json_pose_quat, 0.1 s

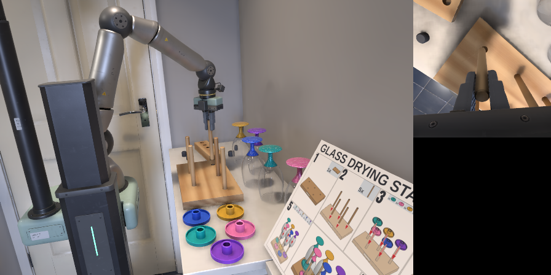R 218 -409 191, 0 0 -100, -72 -69 0, 15. Base. Camera -923 -211 489, 95 -15 -28, -18 -98 -8
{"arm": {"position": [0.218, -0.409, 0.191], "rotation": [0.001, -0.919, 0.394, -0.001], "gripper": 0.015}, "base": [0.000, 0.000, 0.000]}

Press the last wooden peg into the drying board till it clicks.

{"arm": {"position": [0.212, -0.409, 0.183], "rotation": [0.000, -0.919, 0.394, 0.001], "gripper": 0.000}}
